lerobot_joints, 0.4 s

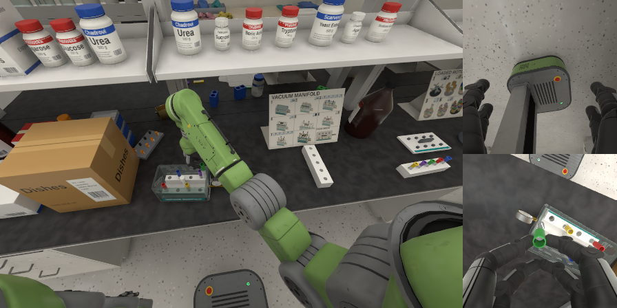R joints -31 15 77 20 118 149 36, 517 54 1140, 0 -3 -100, -39 92 -3, 10, tips 18 -13 146, 18 13 146, -18 6 145, -18 -5 145. L joints 84 6 -9 68 147 99 -128, 98 436 694, -7 -28 -96, 97 -26 0, 126, tips 18 74 147, 18 -74 147, -18 -74 147, -18 74 147. Torso joints 843. Base. Head -8 51. Camera 107 -8 1684, 62 -9 -78, -14 -99 0
{"right_j1.pos": -30.5, "right_j2.pos": 14.7, "right_j3.pos": 77.4, "right_j4.pos": 20.3, "right_j5.pos": 117.7, "right_j6.pos": 148.8, "right_j7.pos": 36.2, "right_grip.pos": 8, "right_thumb_x.pos": 18.3, "right_thumb_y.pos": -12.7, "right_thumb_z.pos": 146.2, "right_index_x.pos": 18.4, "right_index_y.pos": 12.9, "right_index_z.pos": 145.8, "right_middle_x.pos": -18.4, "right_middle_y.pos": 5.6, "right_middle_z.pos": 145.4, "right_ring_x.pos": -18.4, "right_ring_y.pos": -5.3, "right_ring_z.pos": 145.4, "left_j1.pos": 83.5, "left_j2.pos": 6.3, "left_j3.pos": -8.8, "left_j4.pos": 68.3, "left_j5.pos": 147.2, "left_j6.pos": 99.3, "left_j7.pos": -128.4, "left_grip.pos": 100, "left_thumb_x.pos": 18.4, "left_thumb_y.pos": 74.0, "left_thumb_z.pos": 146.6, "left_index_x.pos": 18.4, "left_index_y.pos": -74.1, "left_index_z.pos": 146.5, "left_middle_x.pos": -18.4, "left_middle_y.pos": -74.1, "left_middle_z.pos": 146.5, "left_ring_x.pos": -18.4, "left_ring_y.pos": 74.0, "left_ring_z.pos": 146.6, "t1.pos": 843.2, "forward.pos": 0.0, "left.pos": 0.0, "turn_left.pos": 0.0, "pan.pos": -8.1, "tilt.pos": 51.5}

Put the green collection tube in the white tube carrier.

{"right_j1.pos": -33.9, "right_j2.pos": 17.2, "right_j3.pos": 73.0, "right_j4.pos": 21.8, "right_j5.pos": 119.5, "right_j6.pos": 147.1, "right_j7.pos": 41.1, "right_grip.pos": 0, "right_thumb_x.pos": 18.3, "right_thumb_y.pos": -2.3, "right_thumb_z.pos": 142.0, "right_index_x.pos": 18.4, "right_index_y.pos": -2.3, "right_index_z.pos": 139.1, "right_middle_x.pos": -18.4, "right_middle_y.pos": -8.4, "right_middle_z.pos": 138.0, "right_ring_x.pos": -18.4, "right_ring_y.pos": 8.7, "right_ring_z.pos": 138.0, "left_j1.pos": 83.6, "left_j2.pos": 6.0, "left_j3.pos": -8.7, "left_j4.pos": 68.8, "left_j5.pos": 147.0, "left_j6.pos": 99.8, "left_j7.pos": -128.6, "left_grip.pos": 100, "left_thumb_x.pos": 18.4, "left_thumb_y.pos": 74.0, "left_thumb_z.pos": 146.6, "left_index_x.pos": 18.4, "left_index_y.pos": -74.1, "left_index_z.pos": 146.5, "left_middle_x.pos": -18.4, "left_middle_y.pos": -74.1, "left_middle_z.pos": 146.5, "left_ring_x.pos": -18.4, "left_ring_y.pos": 74.1, "left_ring_z.pos": 146.5, "t1.pos": 842.2, "forward.pos": -0.1, "left.pos": 0.0, "turn_left.pos": 0.0, "pan.pos": -8.1, "tilt.pos": 51.5}
